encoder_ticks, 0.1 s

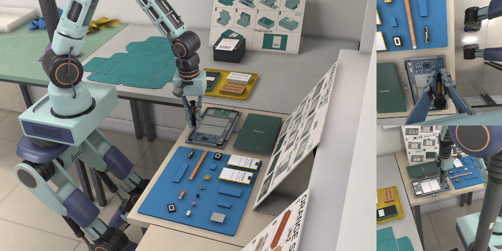R joints -51 27 -42 122 31 41 67, 414 117 843, 0 4 -100, -98 -19 -1, 12. Torso joints 282. Base. Camera 889 -959 1642, -35 75 -57, 93 37 -8
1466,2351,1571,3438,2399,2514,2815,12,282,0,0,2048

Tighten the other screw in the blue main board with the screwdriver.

1407,2386,1509,3450,2464,2506,3076,6,281,0,0,2048
